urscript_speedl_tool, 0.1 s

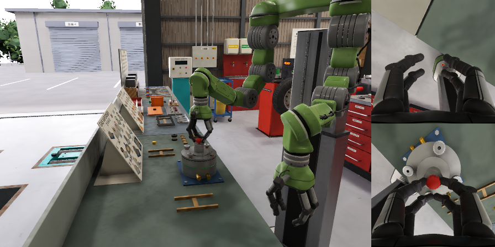R 60 359 1020, 0 100 0, -92 0 39, 22, tips 18 -18 147, 18 20 147, -18 7 143, -18 -6 143. L 274 419 578, 0 100 1, -65 0 76, 37, tips 19 27 146, 18 -26 147, -18 -26 147, -18 27 146. Base. Camera 519, 0 28 96, 100 1 0

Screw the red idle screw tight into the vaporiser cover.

speedl(in_tool([0.000, 0.000, 0.000, 0.00, 0.00, 0.00]), a=5) # right
rq_move(240) # right
set_thumb([0.000, -0.050, 0.020]) # right
set_index([0.005, 0.074, 0.030]) # right
set_middle([0.000, 0.010, 0.008]) # right
set_ring([0.000, -0.013, 0.012]) # right
speedl(in_tool([0.001, -0.003, 0.001, 0.00, 0.00, 0.00]), a=5) # left
rq_move(179) # left
set_thumb([0.000, 0.000, 0.000]) # left
set_index([0.000, 0.000, 0.000]) # left
set_middle([0.000, 0.000, 0.000]) # left
set_ring([0.000, 0.000, 0.000]) # left
set_base([0.000, 0.000, 0.00])
